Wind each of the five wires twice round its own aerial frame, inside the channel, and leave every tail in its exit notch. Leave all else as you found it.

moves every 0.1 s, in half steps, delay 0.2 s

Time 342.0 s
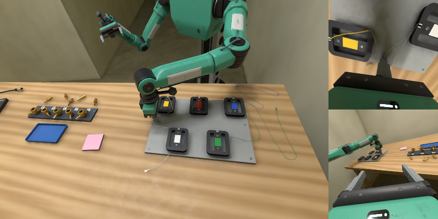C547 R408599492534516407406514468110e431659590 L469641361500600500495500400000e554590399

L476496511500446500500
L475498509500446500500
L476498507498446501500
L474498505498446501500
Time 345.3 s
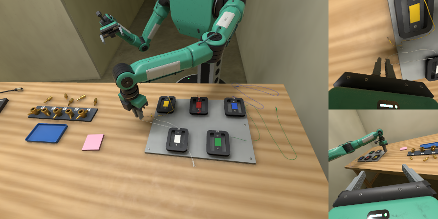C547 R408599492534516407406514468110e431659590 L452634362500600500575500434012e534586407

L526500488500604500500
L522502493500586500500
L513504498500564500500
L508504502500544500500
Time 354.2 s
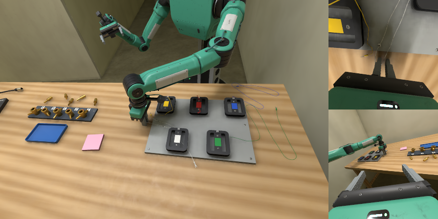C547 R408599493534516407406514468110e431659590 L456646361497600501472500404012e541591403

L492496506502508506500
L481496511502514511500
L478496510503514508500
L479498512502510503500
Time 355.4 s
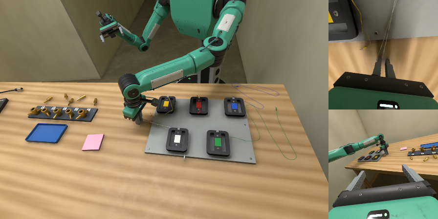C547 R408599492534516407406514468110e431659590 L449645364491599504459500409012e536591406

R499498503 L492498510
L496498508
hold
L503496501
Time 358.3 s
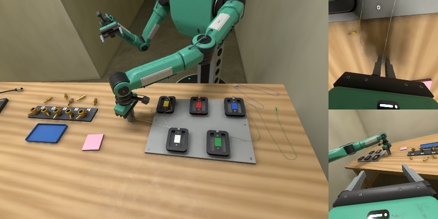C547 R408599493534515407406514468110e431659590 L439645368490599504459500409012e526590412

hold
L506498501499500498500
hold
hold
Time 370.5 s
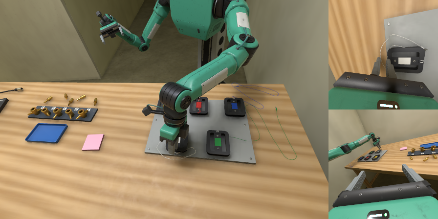C547 R408599492534516407406514468110e431659590 L486633317486596475541528587016e560587397

hold
hold
hold
L501512497
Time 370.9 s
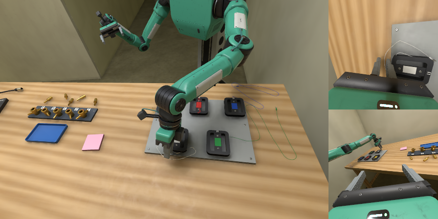C547 R408599492534516407406514468110e431659590 L483635315486594470536533587016e556588398

L497526492
L497528492
L499520496
L499512498
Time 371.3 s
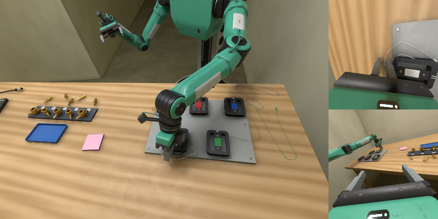C547 R408599492534516407406514468110e431659590 L482639314486594470536533587016e554589399

L500506500
L501502502
hold
hold
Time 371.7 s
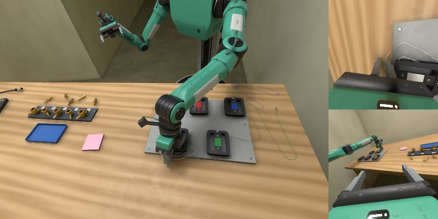C547 R408599492534516407406514468110e431659590 L482642313485594470536533587016e552590400

L502498503500498500484
hold
hold
hold
hold
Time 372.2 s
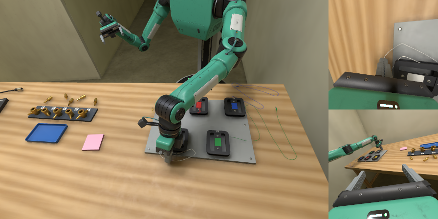C547 R408599492534516407406514468110e431659590 L482642313486594470535533588000e551590400

hold
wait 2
L503482501501498502500
L506466501501494502500
L508458502501492502500
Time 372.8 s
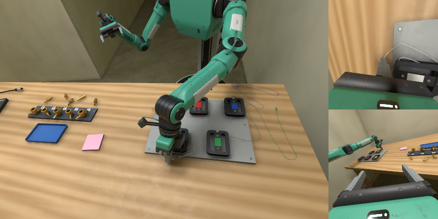C547 R408599492534516407406514468110e431659590 L482642313486594470535533588000e551590400

L517458501504492502500
L538452503509486499500
R501498502 L560446508514480496500
L574450518522478493500
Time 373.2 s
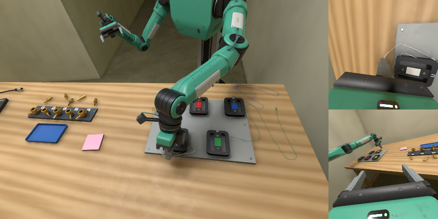C547 R408599492534516407406514468110e431659590 L484634313486595471530532590000e552587399

L579464529528478491500
L574484549531486489500
L568500565530494487500
L551512577521500491500
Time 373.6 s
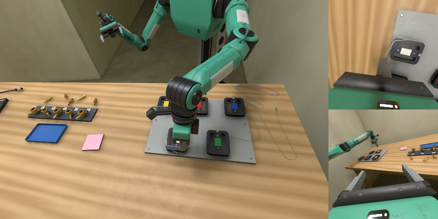C547 R408599492534516407406514468110e431659590 L498624316494599484516516597000e559581397

L534520583509506496500
L519532583502516499500
L510542580502524499500
L498548576502526499500
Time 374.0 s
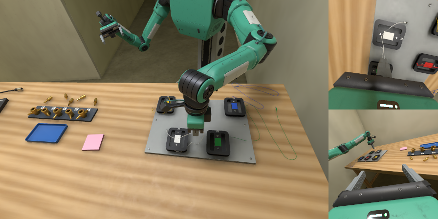C547 R408599492534516407406514468110e431659590 L509626331500600499516501599000e577586395

L487548571503528501500
L481538558503524501500
L476522540502518499500
L483508521500512500500
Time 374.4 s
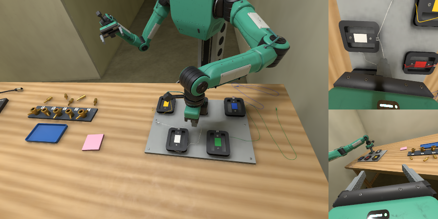C547 R408599492534516407406514468110e431659590 L509636347500600498534501594000e588592395

hold
hold
hold
L501498502
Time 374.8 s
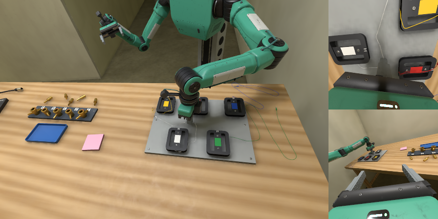C547 R408599492534516407406514468110e431659590 L506639352501600499543501590000e588594396

L501498504500498500500
L503496515500488500500
L505494526500480500500
L504492528500478500500
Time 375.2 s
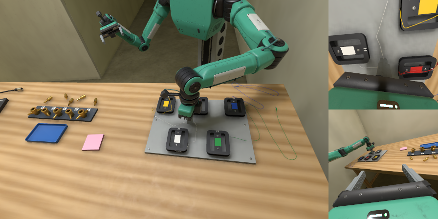C547 R408599492534516407406514468110e431659590 L506640352500600499542501591000e588594396

L503494529500478500500
L502496525500480500500
L502496518500486500500
L501498509501494502500
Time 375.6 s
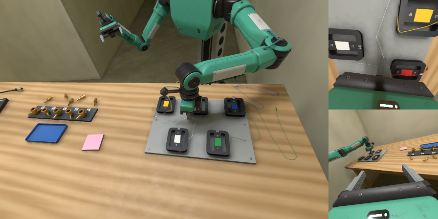C547 R408599492534516407406514468110e431659590 L506639358501600499527501596000e590594396

L501498504
hold
hold
L484498513
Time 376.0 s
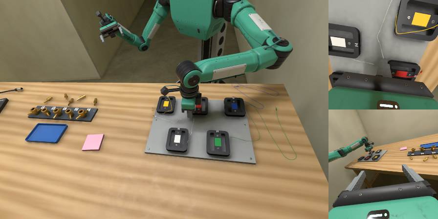C547 R408599492534516407406514468110e431659590 L507639360500600499521501598000e592595396

L468500524500504500500
L458502523499510498500
L457502514499514498500
L457502507500516500500
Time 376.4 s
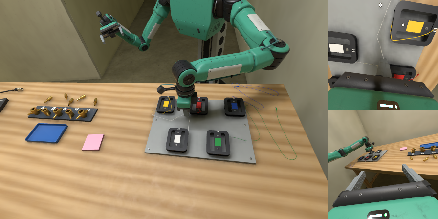C547 R408599492534516407406514468110e431659590 L502639363500600499523501597000e589595396

L455502501500516500500
L455502497500518500500
L456502491500518500500
L458500484498518501500
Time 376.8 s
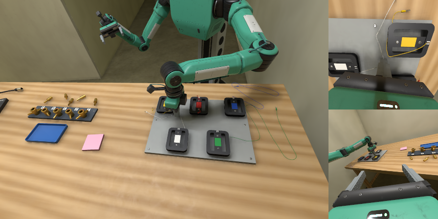C547 R408599492534516407406514468110e431659590 L492640364501600499535500594000e579595396

L461498478498520501500
L463496474500520500500
L467496472500518500500
L476498475498514501500
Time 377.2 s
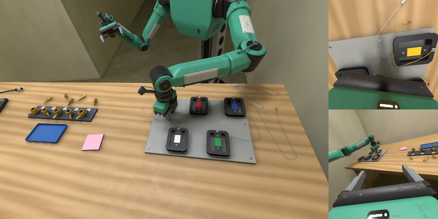C547 R408599492534516407406514468110e431659590 L482640359501600499548500588000e568595396

L485498481498512501500
hold
L499496498
hold
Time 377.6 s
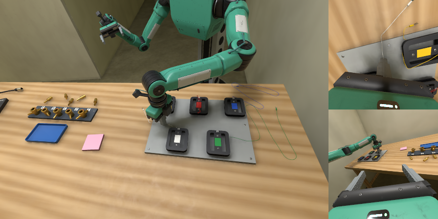C547 R408599492534516407406514468110e431659590 L478640354501600499557500582000e560593398

L501498502
hold
hold
L499498503
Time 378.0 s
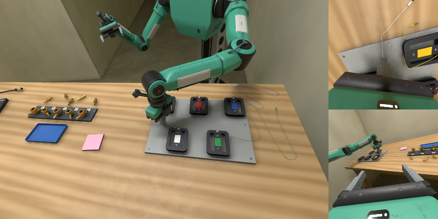C547 R408599492534516407406514468110e431659590 L478640354501600499557501582000e559593398

L494498506
L491498508
L490498507
L501498502500500500500
hold
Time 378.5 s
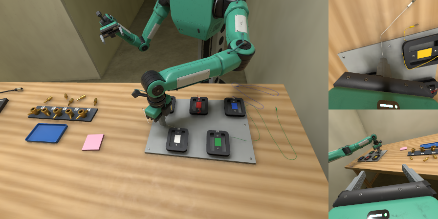C547 R408599492534516407406514468110e431659590 L477640354501600499557500582000e559593398

hold
R501498502
L499496503
hold
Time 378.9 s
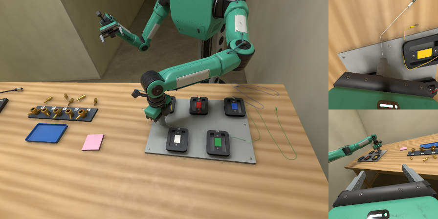C547 R408599492534516407406514468110e431659590 L477641354501600499557500582000e558593398

hold
L496496505502502503500
L490492507
L488492508502502503500
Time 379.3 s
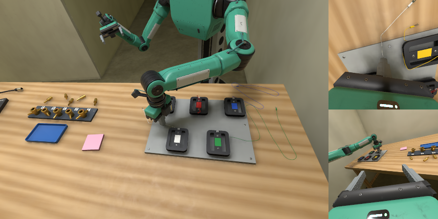C547 R408599492534516407406514468110e431659590 L477640354501600499557500582000e558593398

hold
R499500503
hold
L493496507
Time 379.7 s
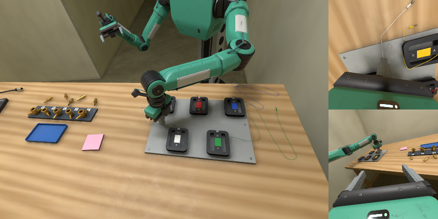C547 R408599492534516407406514468110e431659590 L477640354500600500558500582000e558593398

hold
hold
L491496508
hold
